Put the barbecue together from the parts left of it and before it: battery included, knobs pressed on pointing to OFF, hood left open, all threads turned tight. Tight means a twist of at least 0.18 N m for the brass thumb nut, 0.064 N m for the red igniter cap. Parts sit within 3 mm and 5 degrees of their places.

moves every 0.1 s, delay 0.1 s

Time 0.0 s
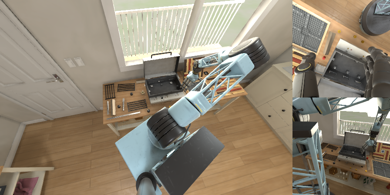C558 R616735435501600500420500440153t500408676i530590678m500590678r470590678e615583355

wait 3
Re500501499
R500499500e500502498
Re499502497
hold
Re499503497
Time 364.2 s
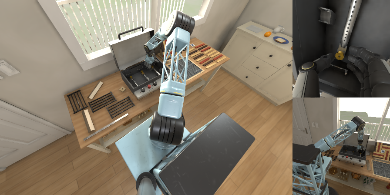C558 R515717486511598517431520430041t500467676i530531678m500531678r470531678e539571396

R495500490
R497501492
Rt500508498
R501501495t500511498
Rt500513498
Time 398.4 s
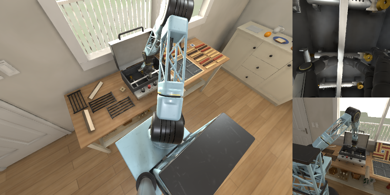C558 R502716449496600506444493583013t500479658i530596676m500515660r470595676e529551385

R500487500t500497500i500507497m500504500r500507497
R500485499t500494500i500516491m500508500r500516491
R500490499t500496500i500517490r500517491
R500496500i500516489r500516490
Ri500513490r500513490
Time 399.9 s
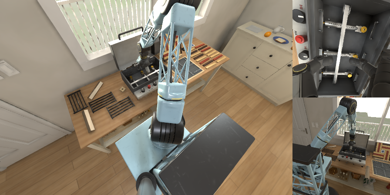C558 R488693438497600507432493573052t500462662i530622659m500536664r470622659e523533369

R457498463501486499500m500505507e476491488
R456499463500486499500t500497504
R456498463500486498500t500497502
R457498462500486498500t500500499
R457498462501486499500t500502499
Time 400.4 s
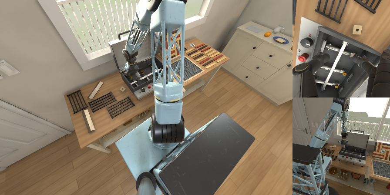C558 R465691419498600508416494553069t500452673i530622659m500544674r470622659e509528362

R457499462501486499500
R457499462501486499500t500502499
R456499463501487499500t500501499
R457499463501487499500e476498490
R457499462500487499500e477500491
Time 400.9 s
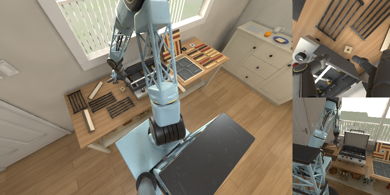C558 R442691399498599510405495530066t500454672i530622659m500544674r470622659e494525355

R458499462500487499500e475500489
R457499462501487499500e474500488
R456499462501487500500
R457500463501488500500
R457500463501488500500
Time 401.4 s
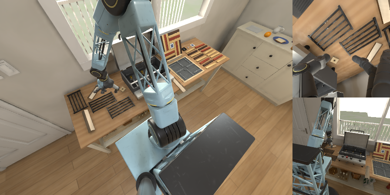C558 R419690380497599511400497507067t500454671i530622659m500544674r470622659e480526349

R457499462501488500500
R457500462501488500500
R458502463501488500500
R458506463501488500500
R459511463502488500500e469514492
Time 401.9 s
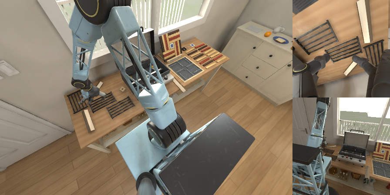C558 R396691360496599513401498485067t500454671i530622659m500544674r470622659e464530342

R460518465502487500500e465519494
R462525467501487500500
R466532470501487500500
R470538473502487501500
R475542478502488501500
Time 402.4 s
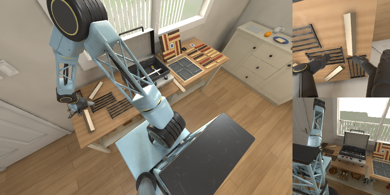C558 R376704344494599514408500462067t500454671i530622659m500544674r470623659e444543339

R480544481501489501500
R486538487501492501500
R491528492501494501500
R495514496
hold
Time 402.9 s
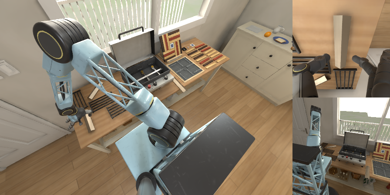C558 R367723336491599515415500448067t500454671i530622659m500544674r470623659e430555335

hold
hold
R500512504
R500524508e489518505
R500529507
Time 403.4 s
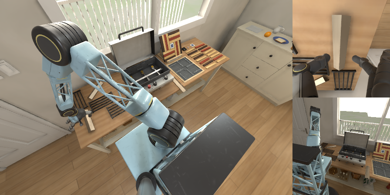C558 R367726337491598515415500448067t500454671i530622659m500544674r470623659e427558335

R499526504
R500521501
R500515501
R500507501
hold
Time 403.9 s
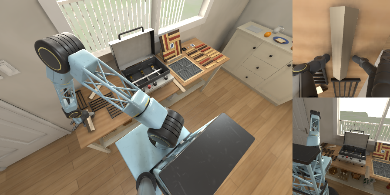C558 R366736339491598515415501448066t500454671i530622659m500544674r470623659e423565335

R500507501
Rt500500501
Rt500502498i500502498m500498498r500502498
R500508501t500506492m500494492
R500509501t500509488m500491488
Rt500512490m500490490
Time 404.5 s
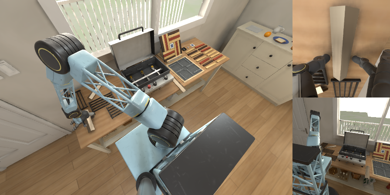C558 R367737339492598516415501448060t500456666i530622660m500539668r470622659e422566335

Rt500510494m500501501
Rt500508500m500496499
Rt500498509i500501499m500494499r500501499
Rt500494509m500491496r500500499
Ri500500499r500499500
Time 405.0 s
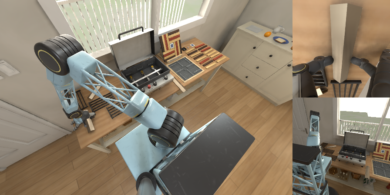C558 R366738339491598515415500448049t500464662i530621661m500536663r470621660e422566334

R501501500t500498503i500501499m500494497
R501500501m500497499
hold
Rt500502497i500503498m500494497r500505496
Rt500503496i500502498m500493496
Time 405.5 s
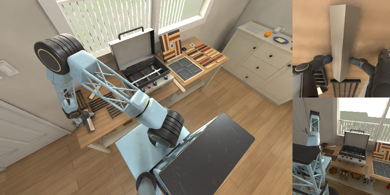C558 R366737339491598515415500448048t500463666i530618663m500534662r470615665e422565334

Ri500501499r500504497
Rt500504498i500499500m500492497r500502498
Rt500507495i500496503m500490497
Ri500495503
Rt500507495i500496503m500489496r500497502
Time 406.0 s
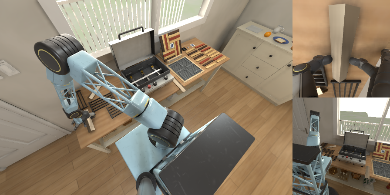C558 R367737339491598515415500448046t500463661i530617663m500532661r470618662e422565334

Rt500507496i500497502m500488496r500495504
R500497500i500498502m500487495r500494504
R500493500t500508496i500498502m500486495r500495503
R500489500
R500485500t500509496i500498501m500484494r500498501
